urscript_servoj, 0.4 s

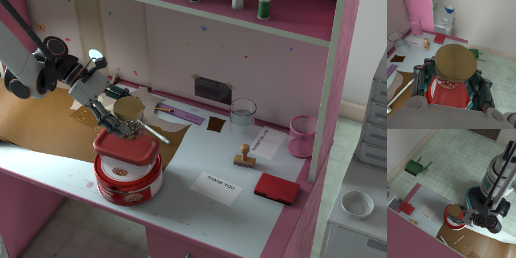R joints -51 33 152 125 -93 93, 503 256 222, 60 -56 -57, -69 -72 -1, 74. Torso joints 72. Camera 275 -935 1289, 24 70 -68, 94 -34 -2
servoj([-0.8885, 0.5818, 2.6502, 2.1828, -1.6307, 1.6264])
rq_move(97)
set_torso([0.072])

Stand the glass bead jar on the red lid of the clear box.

servoj([-0.9089, 0.6116, 2.7117, 2.1816, -1.6547, 1.6318])
rq_move(126)
